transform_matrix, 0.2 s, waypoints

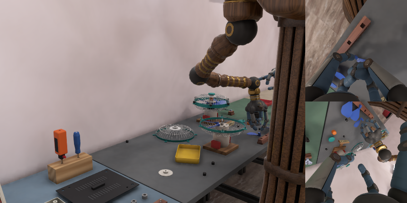R 547 -505 280, -2 84 -54, 0 54 84, 24, tips 0 -22 179, 146 0 157, 0 22 179, -146 0 158. L 388 -261 57, -21 -6 -98, -25 97 -1, 0, tips 0 -20 147, 20 0 179, 0 22 113, -20 0 179. Base. Camera -850 1142 653, 86 -45 -24, -47 -88 0
right matrix: -1.000 -0.001 -0.017 0.547 -0.015 0.544 0.839 -0.505 0.009 0.839 -0.544 0.280; gripper: 0.024; thumb: 0.000 -0.022 0.179; index: 0.146 0.000 0.157; middle: 0.000 0.022 0.179; ring: -0.146 0.000 0.158
left matrix: -0.946 -0.250 -0.206 0.388 -0.243 0.968 -0.060 -0.261 0.214 -0.007 -0.977 0.057; gripper: 0.000; thumb: 0.000 -0.020 0.147; index: 0.020 0.000 0.179; middle: 0.000 0.022 0.113; ring: -0.020 0.000 0.179
base: 0.000 0.000 0.000

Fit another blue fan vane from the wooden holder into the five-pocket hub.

right matrix: -1.000 0.000 -0.018 0.547 -0.015 0.544 0.839 -0.505 0.009 0.839 -0.544 0.280; middle: 0.000 0.023 0.179
left matrix: -0.946 -0.249 -0.207 0.383 -0.242 0.968 -0.059 -0.262 0.215 -0.005 -0.977 0.039; thumb: 0.000 -0.031 0.133; index: 0.019 0.000 0.179; middle: 0.000 0.026 0.113
